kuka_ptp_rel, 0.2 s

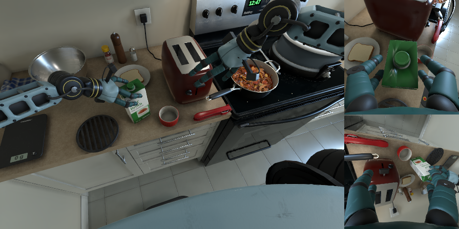R joints 115 82 -111 122 -76 65 116, 444 -247 278, 25 39 -89, -24 91 34, 112, tips 19 -66 131, 19 66 131, -19 66 131, -19 -66 131. L joints 81 40 -100 94 -84 30 -109, 548 16 169, 29 -66 -69, -91 -40 0, 75, tips 18 45 131, 19 -46 131, -19 -46 131, -19 45 131. Torso joints 872. Camera 120 -21 643, 51 -16 -85, -30 -96 0

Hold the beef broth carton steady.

R: PTP_REL {A1 -4.61, A2 4.17, A3 -3.27, A4 3.05, A5 -0.64, A6 -11.17, A7 -7.97}
L: PTP_REL {A1 5.41, A2 -3.90, A3 0.33, A4 -2.88, A5 2.70, A6 10.93, A7 1.23}
L: GRIP(74.2)
L: SET_index({index_x 0.0, index_y 1.0, index_z 0.0})
